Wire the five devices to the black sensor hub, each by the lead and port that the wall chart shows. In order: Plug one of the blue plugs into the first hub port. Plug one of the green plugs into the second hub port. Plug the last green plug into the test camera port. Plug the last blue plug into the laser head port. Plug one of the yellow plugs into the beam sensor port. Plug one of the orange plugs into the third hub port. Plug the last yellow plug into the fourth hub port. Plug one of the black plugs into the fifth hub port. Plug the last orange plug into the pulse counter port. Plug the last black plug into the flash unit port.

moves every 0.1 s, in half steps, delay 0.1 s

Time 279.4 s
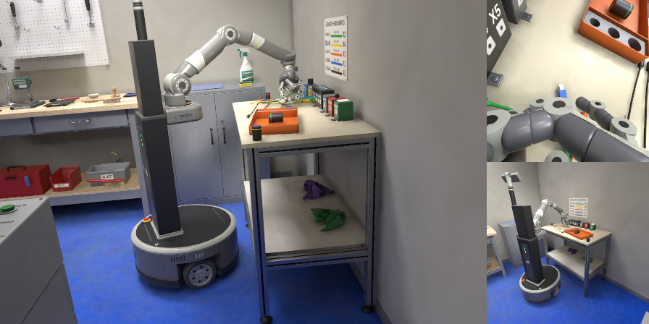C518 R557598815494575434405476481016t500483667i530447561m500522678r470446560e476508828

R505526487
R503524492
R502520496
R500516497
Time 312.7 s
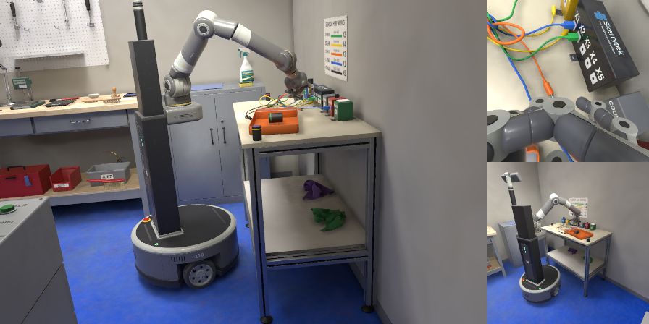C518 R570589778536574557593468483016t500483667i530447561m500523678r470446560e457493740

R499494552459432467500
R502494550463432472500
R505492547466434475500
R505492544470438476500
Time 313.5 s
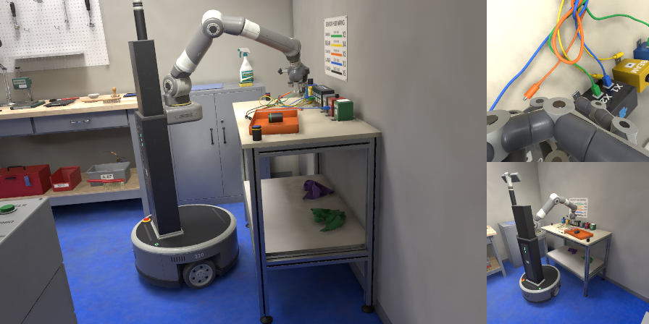C518 R571587799522588543536452580016t500483667i530447561m500523678r470446560e465494750

R507492548481446485500
R508496553481446485500
R508502556482446487500
R504516551486456491500
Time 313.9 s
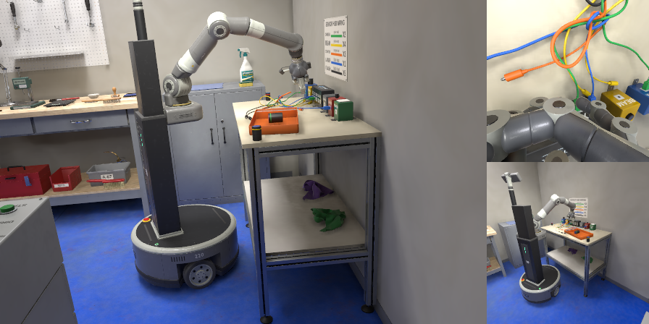C518 R573585809515592537493464593016t500483667i530447561m500523678r470446560e471496756

R501530540492472494500
R500528524496486496500
R500522508
R499510501
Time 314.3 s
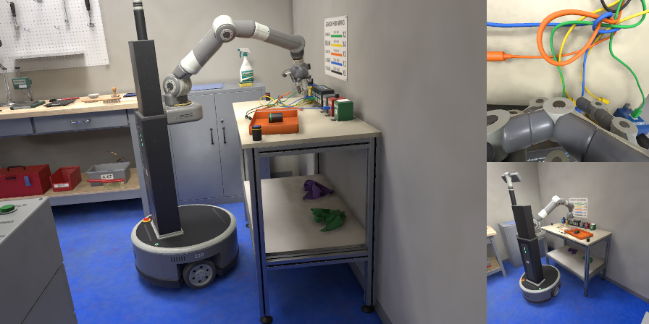C518 R573590818511594533469472591016t500483667i530447561m500523678r470446560e477500760

hold
R500500500
hold
R500502500
R500514500
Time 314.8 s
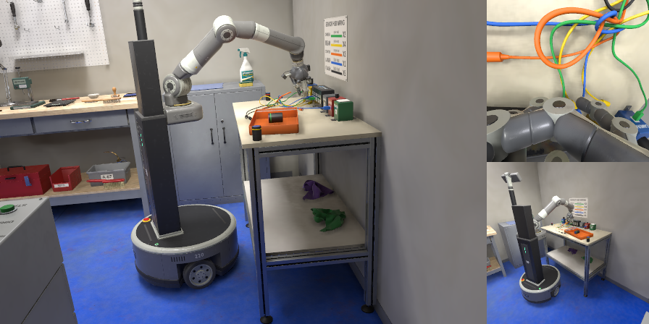C518 R573592818512594533469472591016t500483667i530447561m500523678r470446560e477500760

R500526500
R500538500
R499542501
R499538501
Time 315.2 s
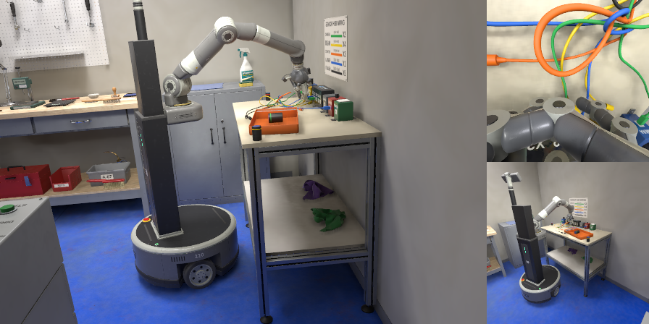C518 R573597818512594533469472591016t500483667i530447561m500523678r470446560e478502759

R500530500e509516489
R499524499e506514489
R500518497e504508496
R500512500
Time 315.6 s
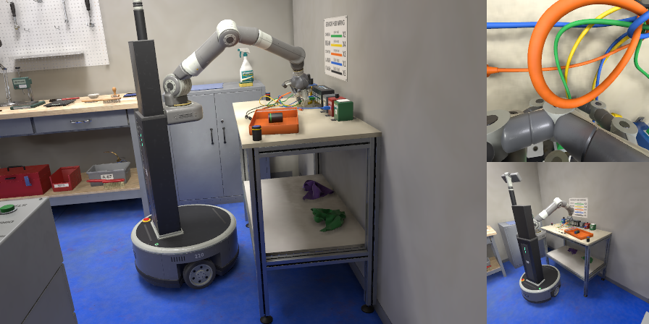C518 R573605818512594533469472591016t500483667i530447561m500523678r470446560e480505758

R499508501
R500504497t500501498
R500504492501502501500t500500497
R502502482501504501500t500497497
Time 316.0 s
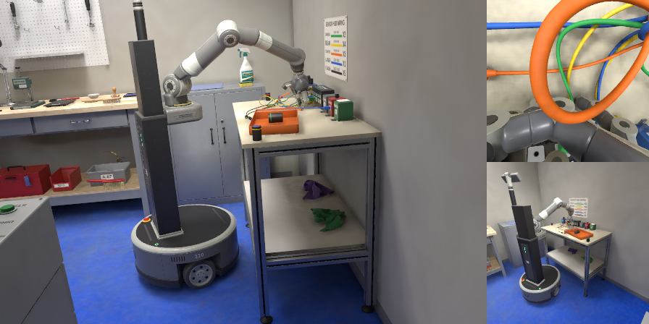C518 R573606818512594533469472591015t500484666i530447561m500523678r470446560e481506757

R505502473500506500500t500500499m500498501
R507502466500506500500t500500501m500496501
R507502461500508500500m500494500
R507504458500508500500t500502499m500492499
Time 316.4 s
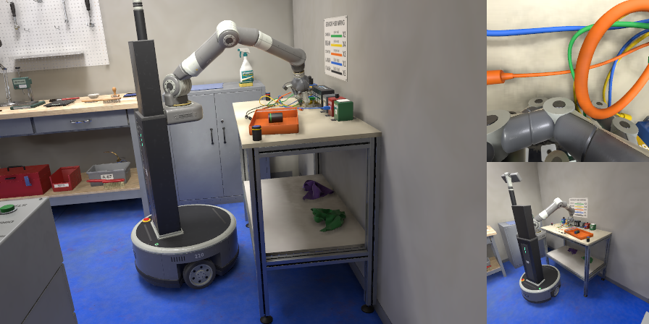C518 R574606813513593534472471592019t500483664i530447561m500525679r470446560e480506755

R509504459499508501500m500490497
R509504462497508500500m500489496
R507504466499506499500m500490496
R505504473500504500500m500491496
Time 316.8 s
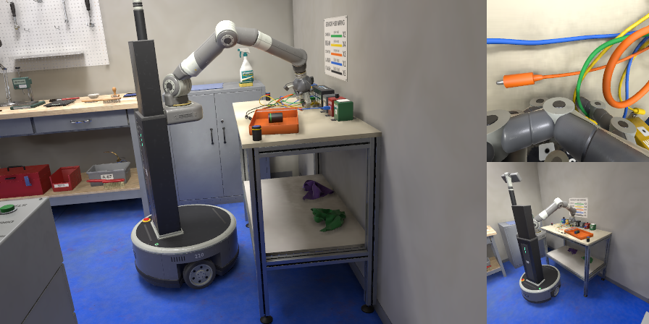C518 R576606805515593533478471593013t500485663i530447561m500522678r470446560e479506752

R504502480499504501500m500495497
R503496492t500499501m500500499
R500486500m500506502
R498470504t500499501m500506503
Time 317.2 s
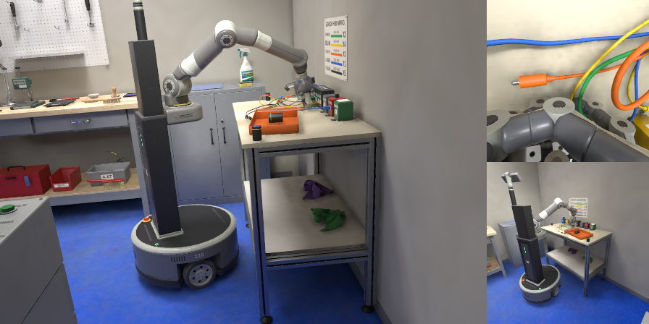C518 R577606801515594532481471594008t500485663i530447561m500517675r470446560e478506751

R498456504t500499501
R500450503t500499502m500501501
R501454501
R500464500t500499502
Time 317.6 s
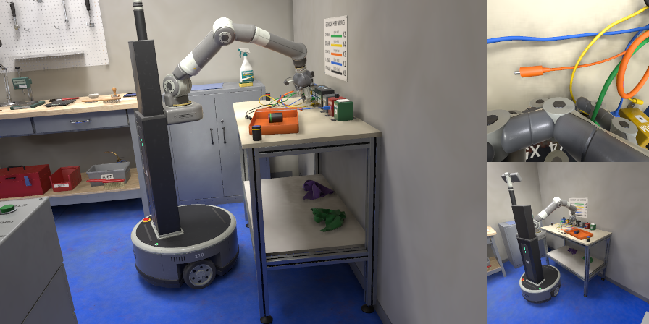C518 R576598802515594532481472594016t500484665i530447561m500523678r470446560e476502753

R500476500
hold
hold
hold
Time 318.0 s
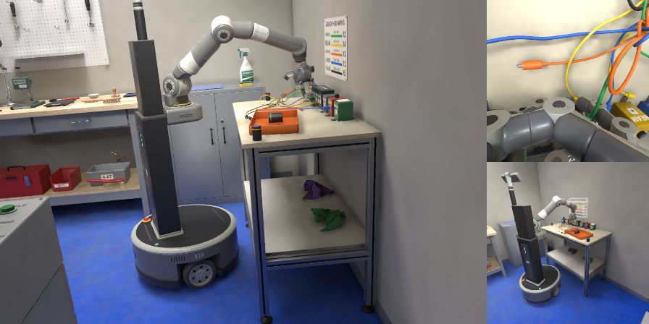C518 R576592802515594531481472594017t500483667i530447561m500524678r470446560e474500754

R498500507
R498504518
R496508531
R494510538
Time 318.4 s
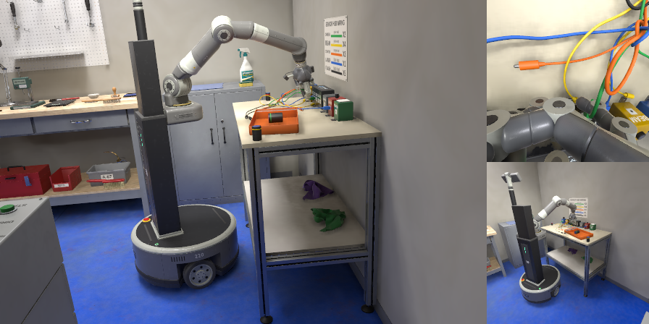C518 R576592804515594532481471594017t500483667i530447561m500523678r470446560e475500755

R495508542
R495504542
R494498535
R496496525
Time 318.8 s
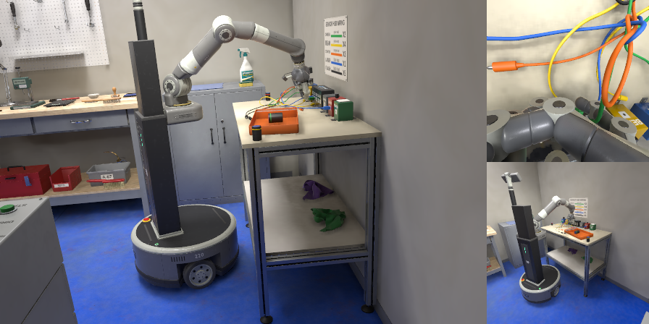C518 R575594812515594532481471594015t500483667i530447561m500522678r470446560e476500758

R498496513
hold
hold
hold
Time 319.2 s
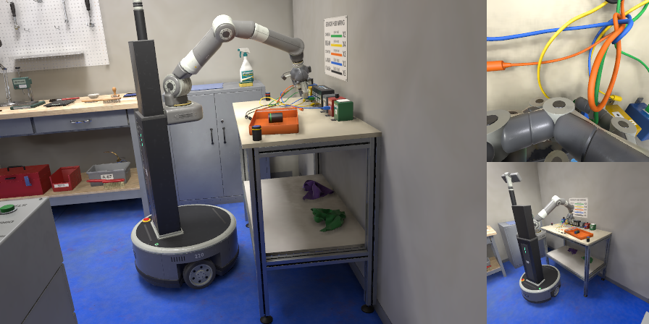C518 R575593816515594532481471594015t500483667i530447561m500522678r470446560e476499760

R500498506
R498496513
R496488520
R493478522
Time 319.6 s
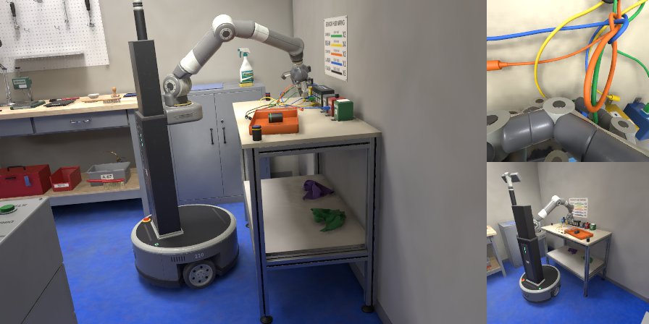C518 R574593817515594532481471594015t500483667i530447561m500521678r470446560e476499760

R492464521
R492452515
R494446511
R494448505
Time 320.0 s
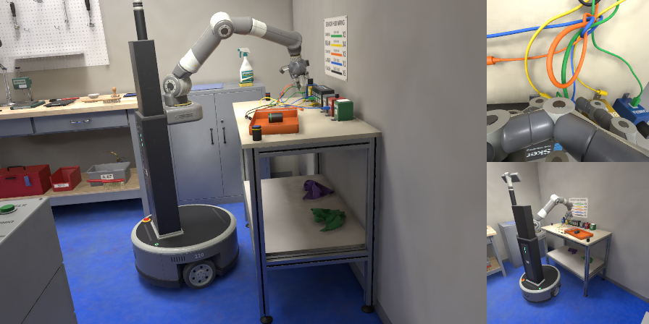C518 R573584822516594532481471594016t500483667i530447561m500522678r470446560e474496763

R496458501
R497470500
R500484500
hold
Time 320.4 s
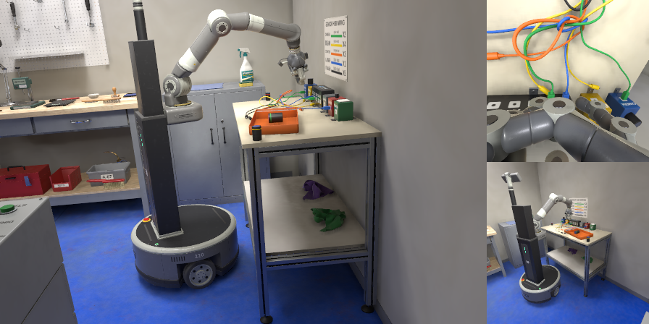C518 R572575822516594532481471594016t500483667i530447561m500522678r470446560e471493764

R500502500
hold
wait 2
R507504475
R513508450
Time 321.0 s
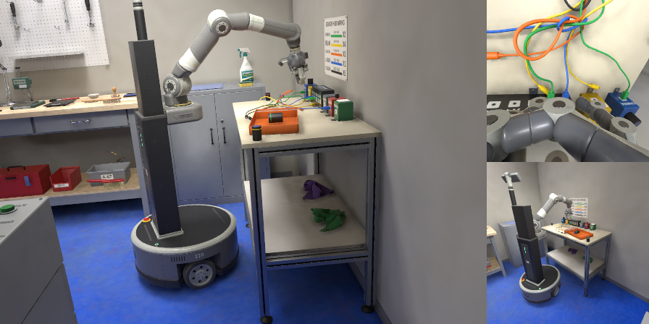C518 R572575822515594532481471594016t500483667i530447561m500522678r470446560e471493764

R521514426e507520463
R525526415
R521550423501500501500
R514568444500500503500
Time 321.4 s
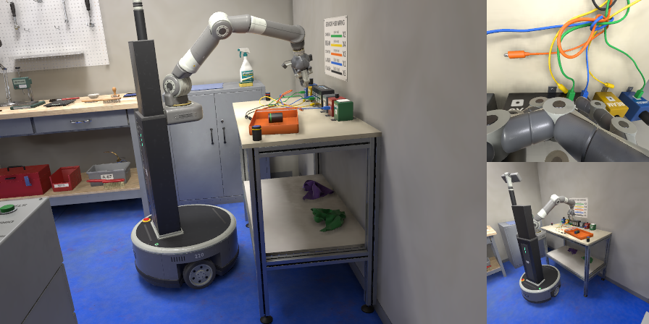C518 R576579807515594532481471594016t500483667i530447561m500522678r470446560e472497758

R507578475498498504500
R500578500
R495566518
R493552525
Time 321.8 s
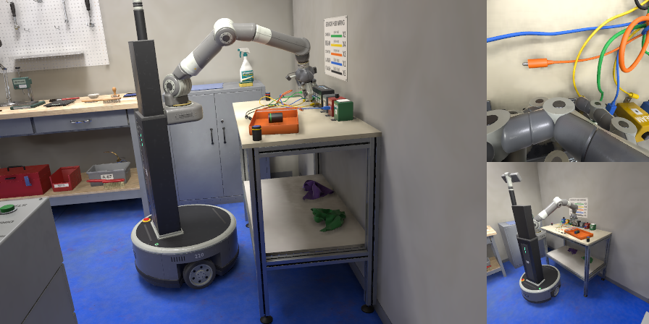C518 R578595800512594532480471594016t500483667i530447561m500522678r470446560e477504753

R493538522
R497528514
R497518506
R499512501
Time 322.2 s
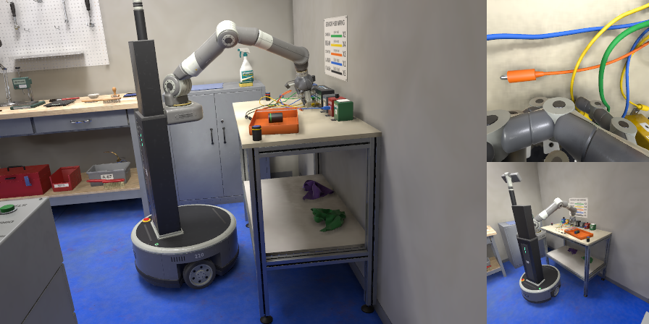C518 R577605805513594532481471594016t500483667i530447561m500522678r470446560e480506754

R500506497500502500500
R500504492t500501496
R499504479500504500500t500499497
R500504467500506500500t500500497
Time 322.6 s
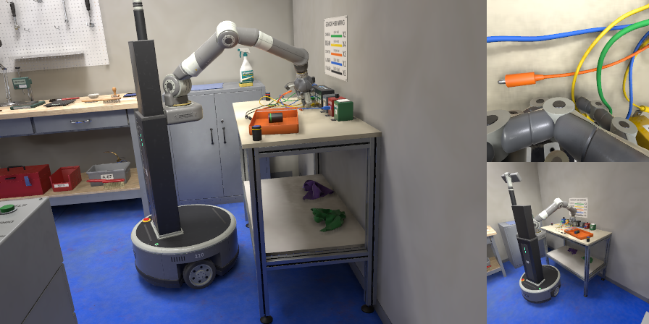C518 R577606804513594532481471594017t500484666i530447561m500524678r470446560e480506754

R499502460499506501500t500500501m500495499
R499502457499506501500t500500502m500492498
R499502452500506500500t500499503m500490498
R498504448500508500500t500499503m500490498
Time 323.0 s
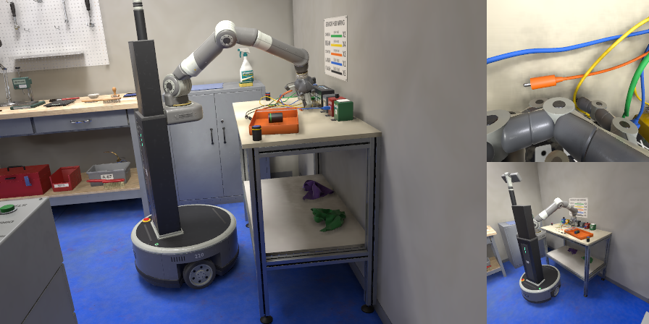C518 R577606797514594531486471595016t500484664i530447561m500524678r470446560e478506751

R498504450500508500500
R498504453497508500500t500500501m500496499
R497504459497506500500t500501498m500501500
R499504463499506501500t500499497m500506501
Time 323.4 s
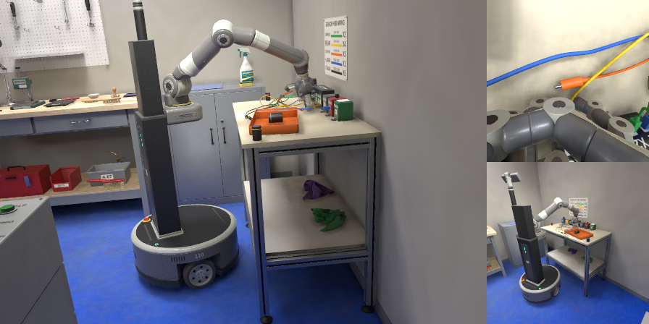C518 R576606786516594530491471595011t500484667i530447561m500518677r470446560e475505747

R498504472m500508502
R499504482t500500499m500507501
R499502490t500500502m500502501
Rm500496499
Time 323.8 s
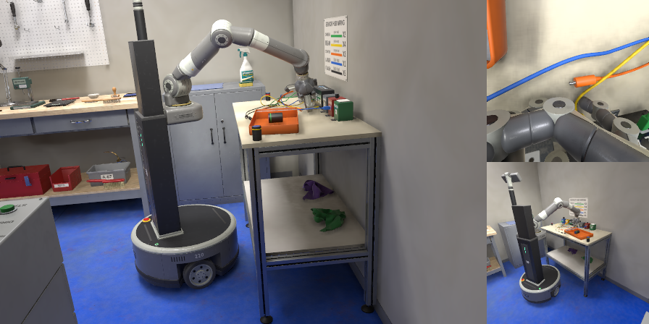C518 R576606781517594530494471595021t500483664i530447561m500528679r470446560e474505745

Rt500500502m500489498
R499502499t500500501m500487497
Rt500501498
Rt500501496
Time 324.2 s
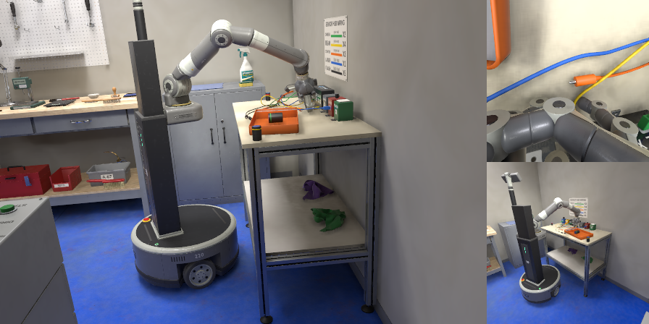C518 R576606780517594530494471595016t500484666i530447561m500523678r470446560e474505745

Rt500501497m500494499
Rt500500501
hold
R500504492500496500500t500501500
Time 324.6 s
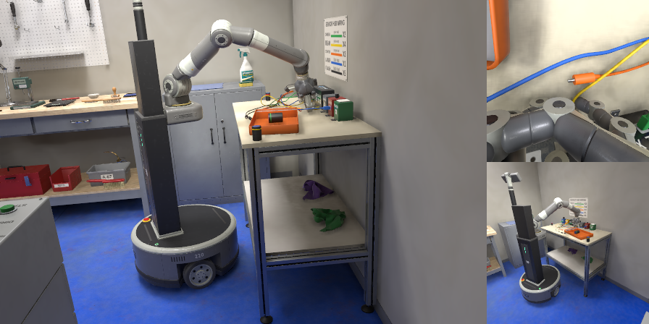C518 R576606780516594530494471595012t500485663i530447561m500520678r470446560e474505745

R501504486500490500500
R497504476499482499500
R493504469497472500500t500500499
R489504464499468501500
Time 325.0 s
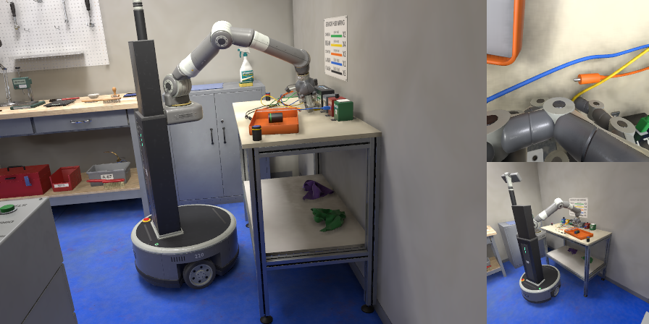C518 R576606778515594531486471595011t500486663i530447561m500520678r470446560e474507743

R489506467500468500500t500499500
R488506473500474500500t500499501
R492504480499482501500
R496498493t500499501
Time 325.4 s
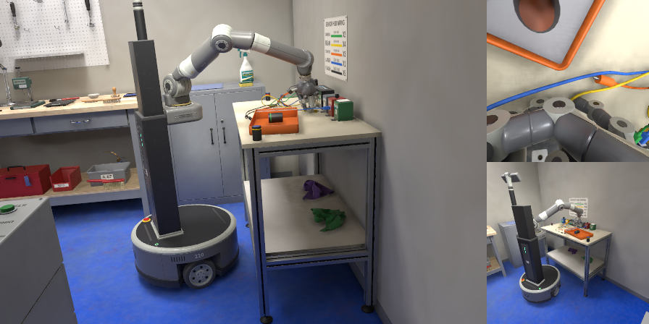C518 R573606771508594534465471589011t500485663i530447561m500519677r470446560e475511739

R500490503t500499502
R503472506e497494503
R504458507t500499502
R503448506t500499502
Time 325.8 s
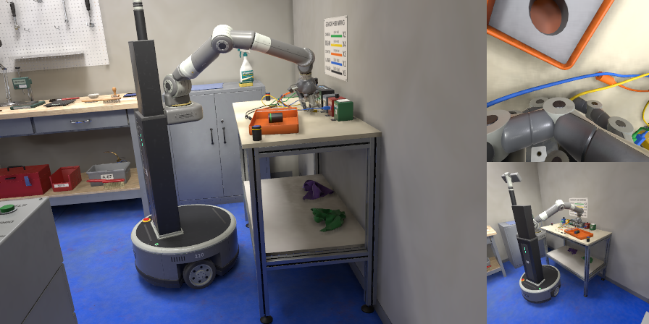C518 R573603771506594534462471588009t500484665i530447561m500516677r470446560e475511739

R501446504
R501454501
R500468500500498500500
R500484500
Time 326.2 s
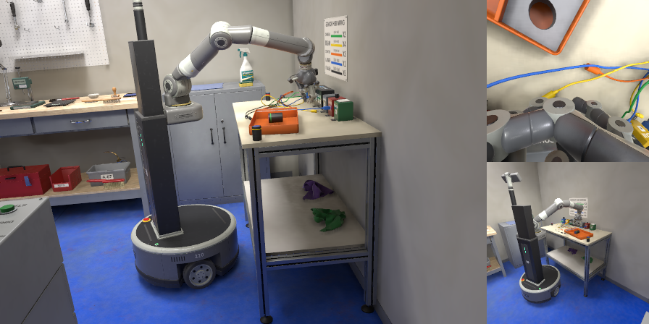C518 R574592772506594533462471588010t500483667i530447561m500516677r470446560e473507741

hold
hold
hold
R499474493
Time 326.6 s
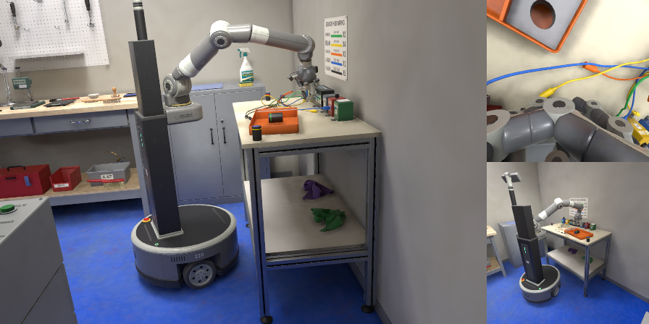C518 R574590772506594533462471588010t500483667i530447561m500516677r470446560e473506742

R499450484500504500500
R502442479502520496500
R509450478502540493500
R515478484502558490500
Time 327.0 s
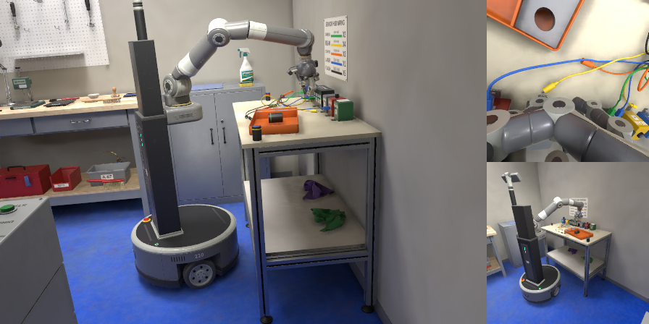C518 R574581769509594533467471590010t500483667i530447561m500516677r470446560e470502742

R517510495502568487500
R520524501500570489500
R520524504499568487500e478454556
R518528505496564487500e487458566
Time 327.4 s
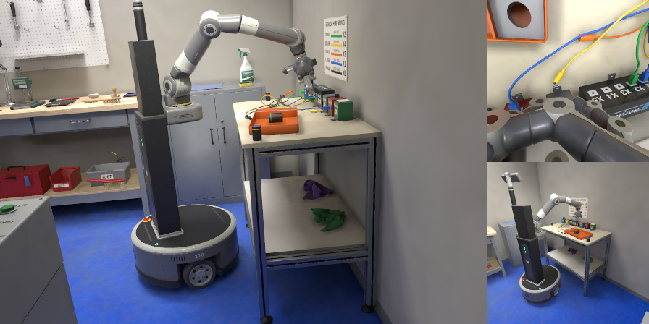C518 R578581767531592524512471595010t500483667i530447561m500516677r470446560e461493746

R511534506496556490500e497470565
R502540509496538493500e504482548
R494542511499518496500e505492526
R490536509e502498511
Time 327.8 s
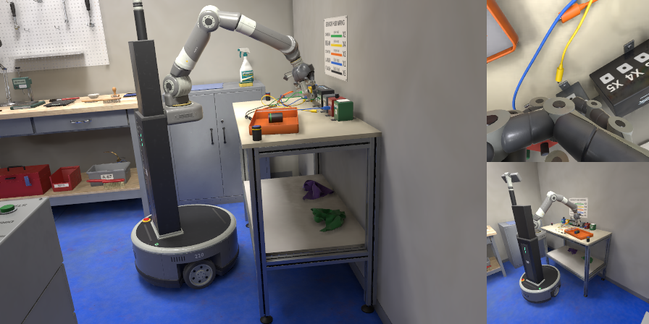C518 R581588768544590507546471584010t500483667i530447561m500516677r470446560e461487759

R490526507499500499500e503500506
R493514504e500500503
R497504503e501500501
Re501500501
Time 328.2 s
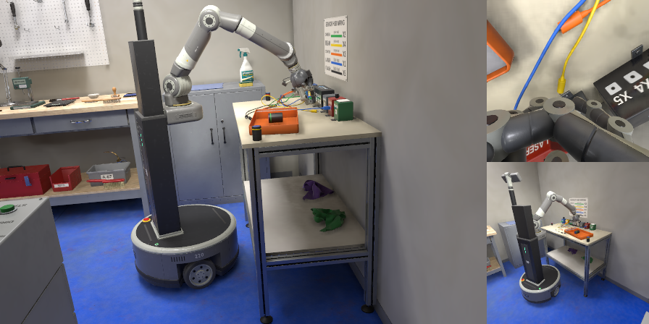C518 R579594769545589506548470583010t500483667i530447561m500516677r470446560e461486760

hold
Rm500502500
Rm500505501
Rm500506501
hold
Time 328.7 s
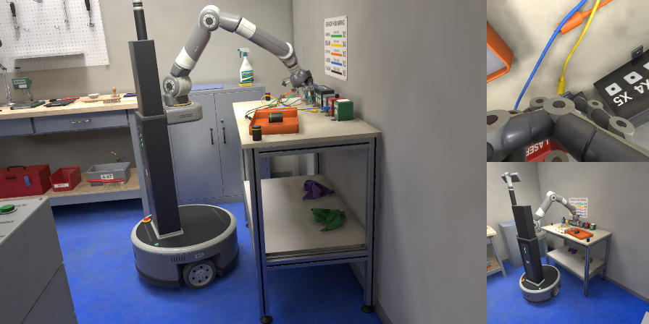C518 R579594769545589506548471583012t500483667i530447561m500519677r470446560e461486760

hold
hold
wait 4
R500510500
R501522499
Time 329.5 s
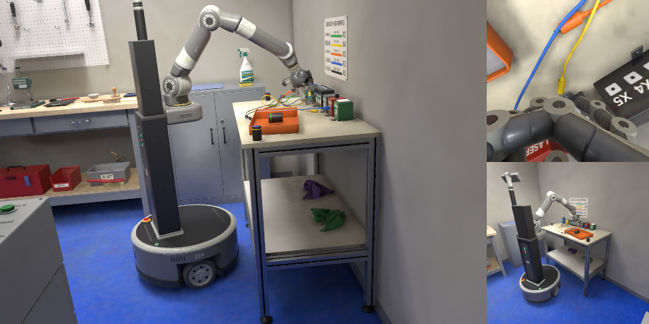C518 R579594769545589506548471583015t500483667i530447561m500522678r470446560e461486760

R501530499
R501532499
R501530499
R499528499499500501500
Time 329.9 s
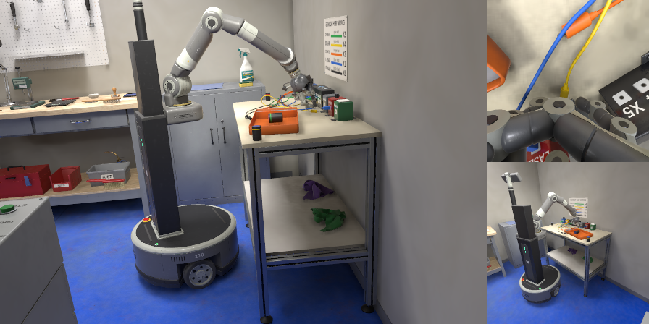C518 R580601769545589506548471583015t500483667i530447561m500522678r470446560e464489760

R499522499
R500518500
R500512500
R500508500t500500499
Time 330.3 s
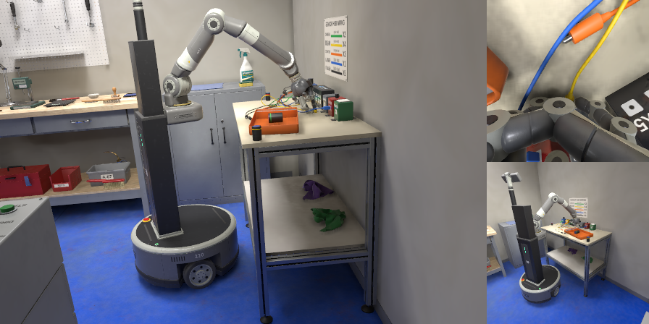C518 R580606769544590506548471583015t500484667i530447561m500522678r470446560e466490759

Rt500501497
Rt500498497
Rm500502501
Rt500499500m500503502
Rt500501501m500504503
